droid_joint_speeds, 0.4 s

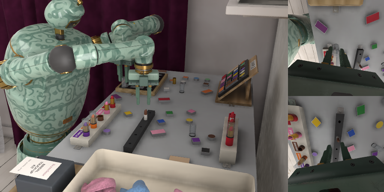R joints 130 3 -99 71 -103 109 -94, 580 23 102, 0 -1 -100, 82 57 -1, 29. L joints 136 38 -88 128 152 -112 41, 409 125 127, 1 1 -100, 100 7 1, 23. Torso joints 129. Base. Camera 1199 -889 590, -52 76 -39, 83 56 0

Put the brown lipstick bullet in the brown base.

[-0.05, -0.06, -0.01, -0.08, -0.01, -0.04, -0.02, 0.74, 0.02, -0.61, -0.01, -0.35, -0.08, 0.16, 0.15, 0.99, 0.000, 0.000, 0.000, 0.000]
